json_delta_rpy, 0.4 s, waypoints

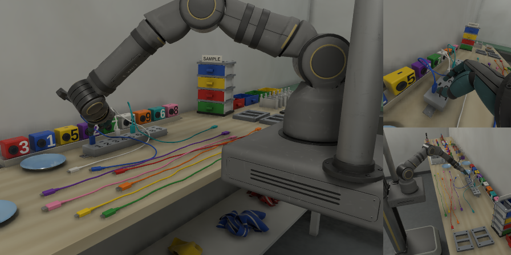R 599 179 70, 62 -4 -78, 10 -99 14, 11, tips 14 23 104, 14 56 105, 6 36 56. Base. Camera -182 704 326, 62 -74 -26, -77 -64 0

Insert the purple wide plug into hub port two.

{"arm": {"position": {"x": -69.6, "y": -55.9, "z": 62.9}, "rotation": {"roll": -14.1, "pitch": 17.9, "yaw": 14.2}, "grip": 0.14, "thumb": {"thumb_x": -0.5, "thumb_y": -1.0, "thumb_z": 0.0}, "index": {"index_x": -1.0, "index_y": -0.3, "index_z": -0.5}, "middle": {"middle_x": 0.0, "middle_y": -0.1, "middle_z": 6.0}}, "base": {"forward": -0.1, "left": 0.0, "turn_left": 0.0}}
